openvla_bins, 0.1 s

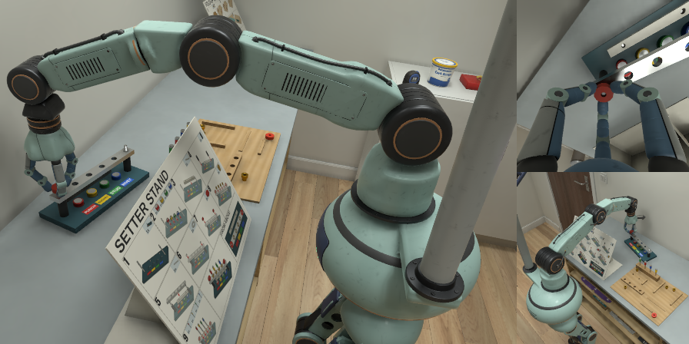R -445 31 929, -11 82 57, 99 3 15, 24, tips 0 -19 147, 18 10 146, -17 10 146. Base. Camera 688, 10 -83 -56

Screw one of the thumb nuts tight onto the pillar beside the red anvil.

128 128 128 128 128 128 16 128 124 130 132 131 130 124 131 131 128 128 128
